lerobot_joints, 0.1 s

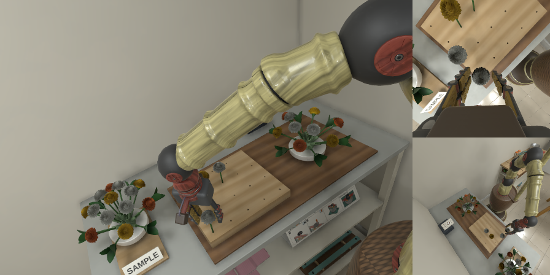R joints -64 8 31 89 -15 54 100, 331 475 128, 18 -10 -98, -47 -88 0, 55. Torso joints 118. Base. Camera -161 455 761, 81 -5 -59, -21 -96 -20
{"j1.pos": -63.5, "j2.pos": 7.7, "j3.pos": 30.8, "j4.pos": 89.0, "j5.pos": -14.9, "j6.pos": 53.6, "j7.pos": 100.4, "grip.pos": 42, "t1.pos": 117.8, "forward.pos": 0.0, "left.pos": 0.0, "turn_left.pos": 0.0}

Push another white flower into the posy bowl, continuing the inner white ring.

{"j1.pos": -63.8, "j2.pos": 8.1, "j3.pos": 30.0, "j4.pos": 89.5, "j5.pos": -15.5, "j6.pos": 53.5, "j7.pos": 101.1, "grip.pos": 26, "t1.pos": 117.8, "forward.pos": 0.1, "left.pos": -0.1, "turn_left.pos": 0.0}
